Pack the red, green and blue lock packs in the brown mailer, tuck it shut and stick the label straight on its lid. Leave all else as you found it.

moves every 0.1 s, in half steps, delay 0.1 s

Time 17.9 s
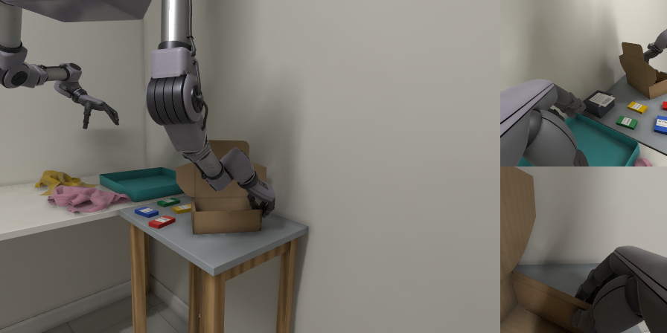C511 R508583490491591539597500523005t515536624i521556625m505556625r489555621l471553609e460499401 L343523565528592472406521473096t515512623i526395624m505394625r484394622l460398603e307479494

R487500459500536500500i499489495l498500500
R484500462500536500500m500495497l498501500
R482500463500536500500l498500500
R481500465500536500500l498500500
R481500465500536500500
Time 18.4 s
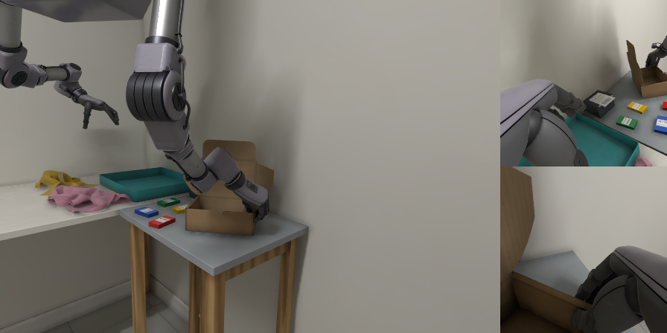C511 R505583481503591541600500493004t515536624i521556625m505556625r489555621l471554609e454498399 L343523565528592472406521473096t515512623i526395624m505394625r484394622l460398603e307479494

R481500472500530500500
R486500477500522500500t502514495i499492497m500496498r500498499
R491500489500512500500t501505499i500497499m500499500r500499500
Rt500499500i500501500m500501500r500501500
Rl500501500
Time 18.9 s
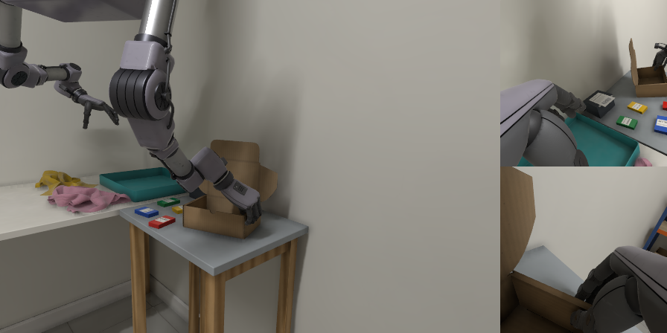C511 R501583474513591539595500470005t515536624i521556625m505556625r489555621l471554609e447497399 L343523565528592472406521473096t515512623i526395624m505394625r484394622l460398603e307479494

Ri500501500m500501500r500501500l500502500
Rt500500499i500501500m500501500r500501500
Rt500497500i500503500m500503500r500503500l499504500
Rt500493500i501506500m500507500r499509500l498509500
Rt500491500i501509500m500510500r499510500
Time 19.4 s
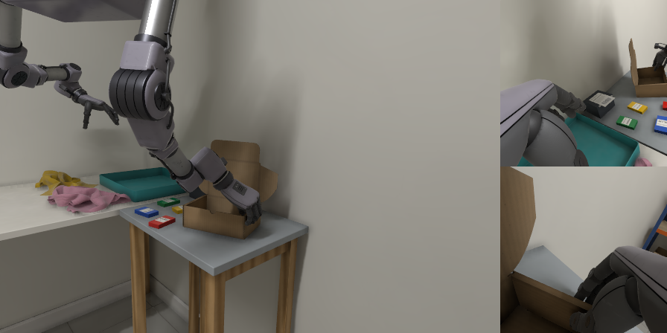C511 R501583474513591539595500470010t515534624i521559625m505558625r488557621l470556609e447497399 L343523565528592472406521473096t515512623i526395624m505394625r484394622l460398603e307479494

Rt500492500i501509500m500510500r499511500l498511500
Rl498509500
hold
hold
Ri500501500
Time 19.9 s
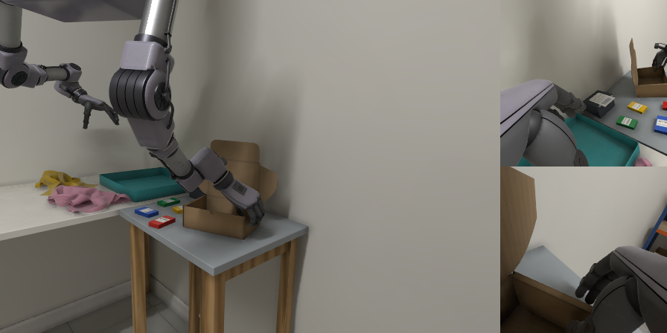C511 R501583474513591539595500470031t515524624i522569625m505570625r487570621l467571609e447497399 L343523565528592472406521473096t515512623i526395624m505394625r484394622l460398603e307479494

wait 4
Lm500507500r500502500
Lm500533494r502520501l502508504
Lm500556473r504552487l508536505
Li500501500m500552456r505563457l512560485
Lm500530460r503544447l511555458
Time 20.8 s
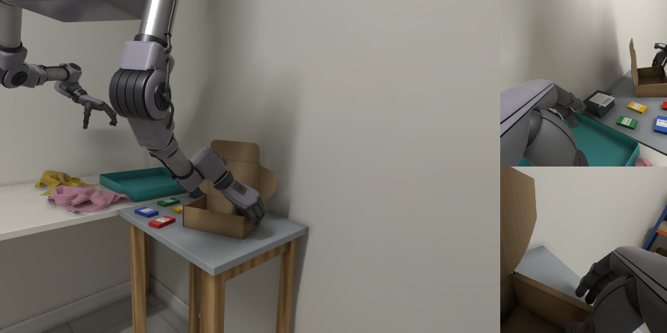C511 R501583474513591539595500470031t515524624i523570625m505570625r487570621l467571609e447497399 L343523565528592472406521473081t515512623i526395624m505439611r487431618l465420610e307479494

Lm500509477r501516459l505529454
Lm500503491r500501482l501506472
Lm500500494r500500494l500499490
R501496498 Ll500499496
R502474499500502500500 Ll500499497
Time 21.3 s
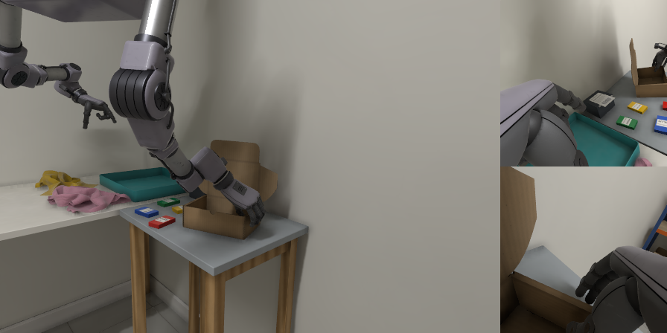C511 R501583474513591539595500470031t515524624i523570625m505570625r487570621l467571609e447497399 L343523565528592472406521473071t515512623i526396624m505457576r489460567l473463562e307479494

R510452495
R528440481498508501500
R549444462496514501500
R554476445493518502500
R547512432491522504500
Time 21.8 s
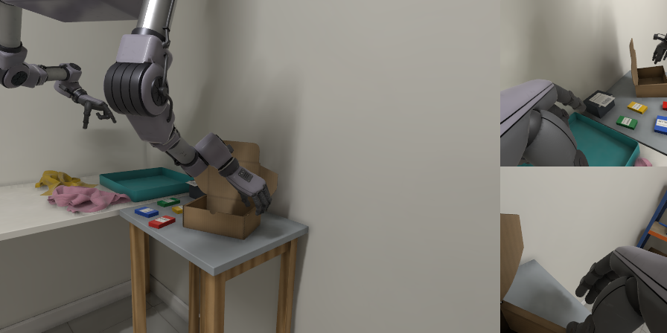C511 R509571468514592537593500463031t515524624i523570625m505570625r487570621l467571609e450494391 L343523565528592472406521473072t515512623i526396624m505456574r489460566l473462560e307479494

R527536437493518502500
R508540452496510499500
R499526475
R500510492
hold
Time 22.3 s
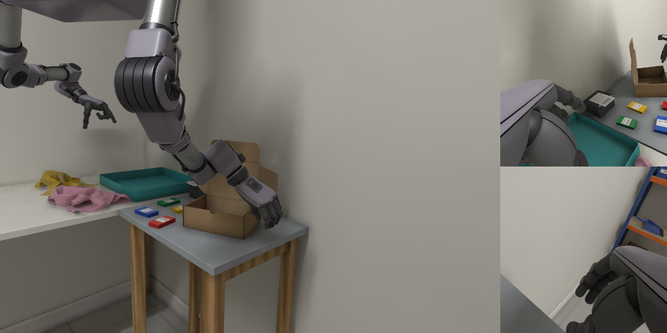C511 R513578456517594531588499453031t515524624i523570625m505570625r487570621l467571609e454494389 L343523565528592472406521473072t515512623i526396624m505456574r489460566l473462560e307479494

hold
B500499499
B499494497
B498484493
B497472488
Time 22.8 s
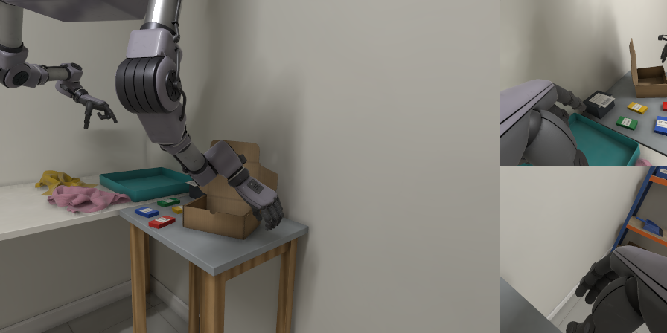C511 R515578455517594531588499453031t515524624i523570625m505570625r487570621l467571609e455494388 L345523565528592472406521474072t515512623i526396624m505456574r489460566l473462560e308479494

B497461482
B496452477
B494444474
B493438472
B493435470
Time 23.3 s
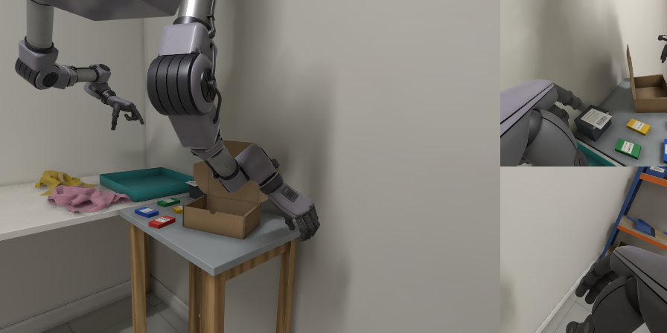C511 R542578435520594529584499445031t515524624i523570625m505570625r487570621l467571609e477494373 L383523559526592470404521482072t515512623i526396624m505456574r489460566l473462560e341479492

B493432469
B493433469
B493437471
B493441472
B495448476
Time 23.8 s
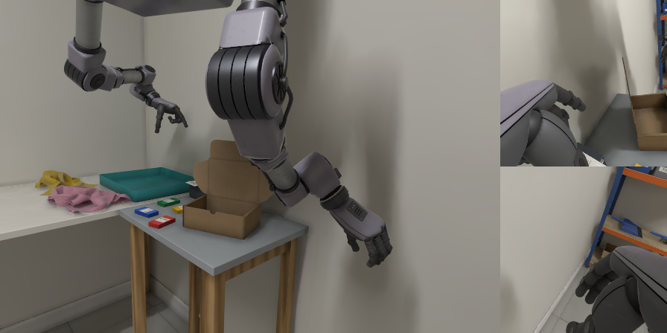C511 R572578409523594527578499437031t515524624i523570625m505570625r487570621l467571609e498494356 L426523549522592467403521492072t515512623i526396624m505456574r489460566l473462560e373479487

B496456480
B497466484
B498477489
B499488494
hold
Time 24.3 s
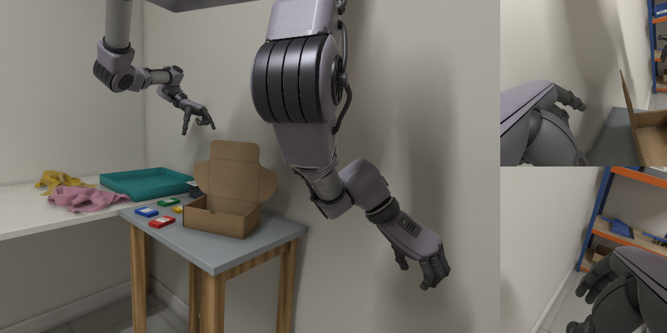C511 R588578392524594526574499432031t515524624i523570625m505570625r487570621l467571609e513494342 L451523540520592466402521498072t515512623i526396624m505456574r489460566l473462560e398479482

hold
hold
hold
hold
L497502497502500501500t500498501i500501501
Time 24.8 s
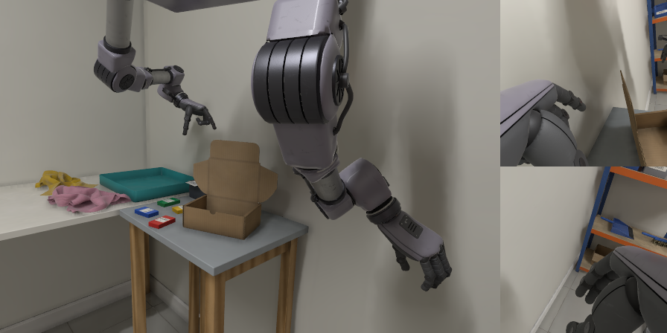C511 R588578392524594525574499432031t515524624i523570625m505570625r487570621l467571609e513494342 L451523540520592466402521498072t515512623i526396624m505456574r489460566l473462560e398479481

L484518485509506498500t500499501
L467536470520512497500i500504501
L451556452528518496500t500499500i500503501
L445566440533520495500t500491502i499510502m500500499r500499499l500500499
L444574427532522497500t500495501i500502500m500501500r500499500l500500499
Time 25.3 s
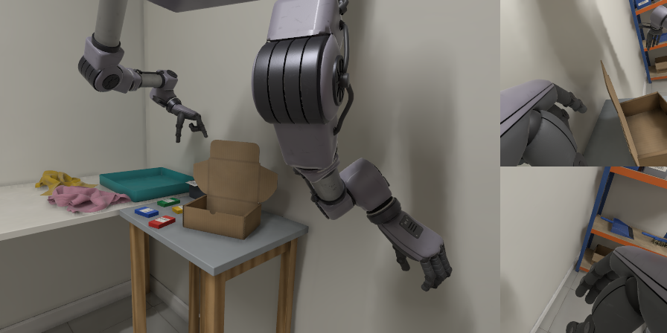C511 R588578392524594526574499432031t515524624i523570625m505570625r487570621l467571609e513494342 L444532533520596479403522511068t515510623i525399626m505456574r489460566l473462560e391480475

L449574425529520500500t500494501i500504500l500501500
L456574423527518502500t500497500i500501499m500500501l500500501
L461574420526516503500t500496500i500503500
L469574414524514503500t500496500i500503500
L478570412525512501500t500496500i500504500
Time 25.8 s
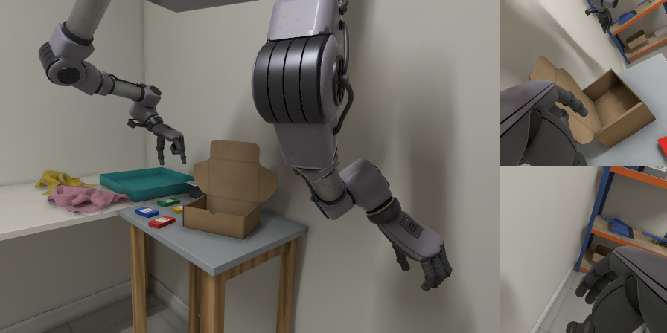C511 R588578392524594525574499432031t515524624i523570625m505570625r487570621l467571609e513494342 L431552514517598501407516532056t515501625i525405626m505456575r489459566l473462560e375478457

L482568405527512502500t500496500
L487562402527510502500t500496500i500503500
L490560399529508500500t500496500i500504500
L491560404532508499500t500496500
L497560430525506501500i500503500
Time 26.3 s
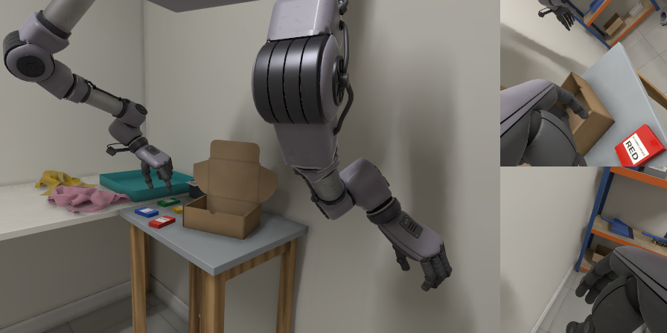C511 R588578392524594525574499432031t515524624i523570625m505570625r487570621l467571609e513494342 L427571487518594527411504545046t516495625i524412626m505456575r489459566l473462560e369477429

L504556464516504501500t500497500i500503500l500500499
L506536487508502500500t500484499i499516499m500500497r500500498l500500498
L501512496t499499500i500501500m500500499r500501500l500500499
Lt500491499i499509499m500500499r500500499
Lt500508500i501493500m500500501r500500501l500500501
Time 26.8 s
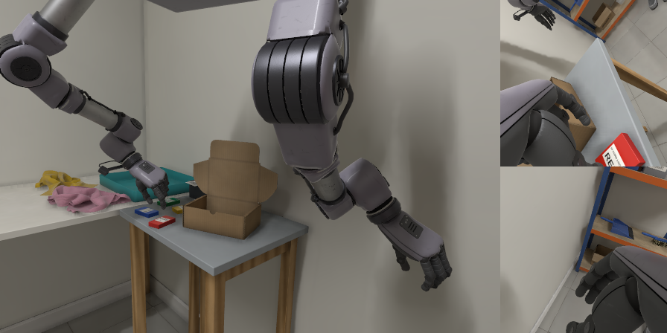C511 R588578392524594525574499432031t515524624i523570625m505570625r487570621l467571609e513494342 L427578482519592534412501547034t515487625i523420626m505456573r489460565l473462559e374481423

Lm500500501
hold
hold
L500514508
L502530515500502500500
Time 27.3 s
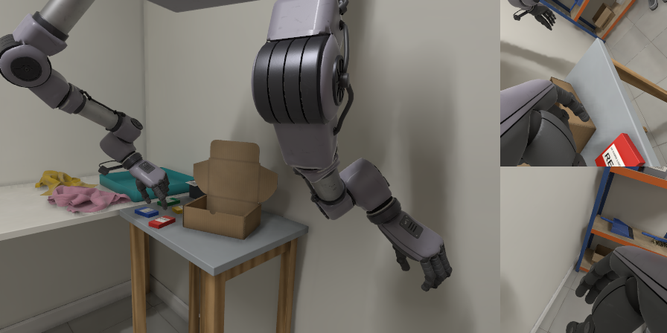C511 R588578392524594525574499432031t515524624i523570625m505570625r487570621l467571609e513494342 L427579482519592534412501547042t515493624i524415626m505456574r489460566l473462560e374481423

L504546522
L506554523t500499500
L508556523t500495500i500505500m500500499r500500499l500500499
L511550520t500498500i500501500m500500501r500501500l500501500
L508536515t499500500i500501500m500500501l500501500
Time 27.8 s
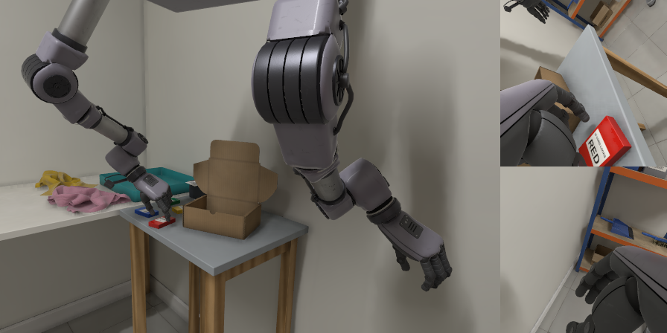C511 R588578392525594525574499432031t515524624i523570625m505570625r487570621l467571609e513494342 L429593488519592534412501547038t515490624i524418626m505456574r489460566l473462559e387491430

L504522507t500496500i500505500m500500499r500500499l500500499
L501510502t500501500i500501500m500500499r500499500l500499500
Li500501500
Lt500496500i499506500r500500499l500499500
Lt500490499i499511499m500500497r500500497l500500497
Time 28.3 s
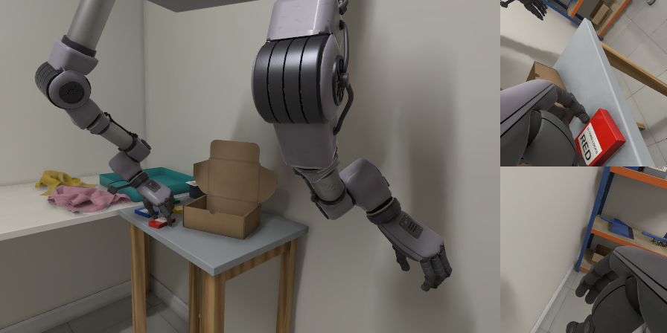C511 R588578392524594525574499432031t515524624i523570625m505570625r487570621l467571609e513494342 L430595489519592533412501547038t515490624i524418626m505456573r489460566l473462559e390492432

Lt501487499i499514498
Lt501488499i499514498m500500497r500500497l500500498
Lt501489499i499512498m500500497r500500497l500500498
Lm500500497l500500498
Lt501488498i499513498m500500497r500500497
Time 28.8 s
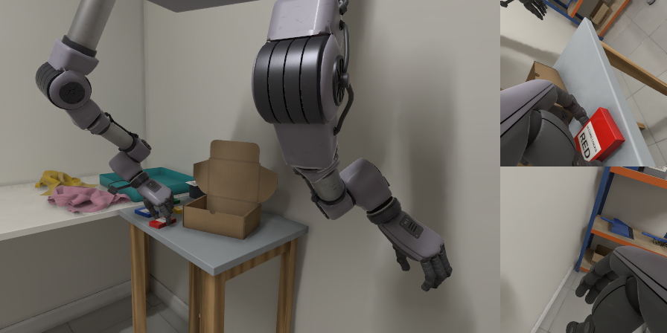C511 R588578392524594525574499432031t515524624i523570625m505570625r487570621l467571609e513494342 L430595489519592534412501547026t515482624i523426625m505456569r489460561l473462556e390493432

Lm500500497r500499497l500499498
Li499513498m500500497l500499498
Lt502488498m500500497r500499498l500499498
hold
L492490498501500502500m500499498r500499498l500499498
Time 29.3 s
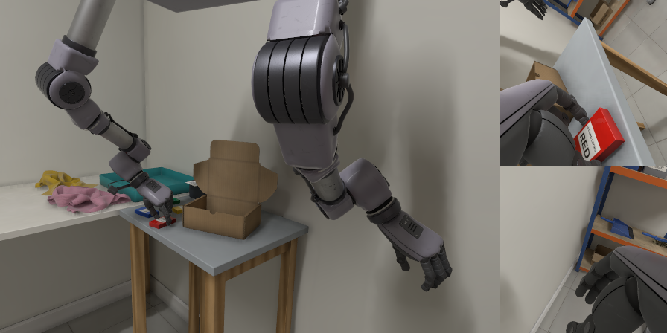C511 R588578392524594525574499432031t515524624i523570625m505570625r487570621l467571609e513494342 L430595489519592534412501547025t514481624i523426625m505456565r488458557l473461553e390493432

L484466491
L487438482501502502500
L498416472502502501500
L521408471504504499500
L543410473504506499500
